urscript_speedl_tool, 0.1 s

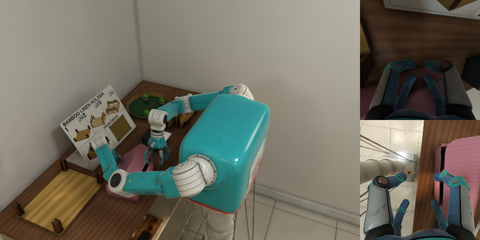R -125 1071 1125, -7 97 -22, -45 16 88, 70, tips 0 -41 123, 42 0 123, 0 42 123, -42 0 124. L -359 1195 1230, 10 93 36, -35 -31 88, 27, tips 0 20 123, 20 0 123, 0 -20 123, -20 0 123. Base. Camera 1261, -1 60 80, 100 2 0

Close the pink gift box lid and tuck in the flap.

speedl(in_tool([0.081, 0.038, -0.092, -0.22, 0.14, -0.04]), a=5) # right
rq_move(114) # right
set_thumb([0.000, 0.000, 0.000]) # right
set_index([0.000, 0.000, 0.000]) # right
set_middle([0.000, 0.000, 0.000]) # right
set_ring([0.000, 0.000, 0.000]) # right
speedl(in_tool([0.000, 0.000, 0.000, 0.00, 0.00, 0.00]), a=5) # left
rq_move(198) # left
set_thumb([0.000, 0.000, 0.000]) # left
set_index([0.000, 0.000, 0.000]) # left
set_middle([0.000, 0.000, 0.000]) # left
set_ring([0.000, 0.000, 0.000]) # left
set_base([0.000, 0.000, 0.00])
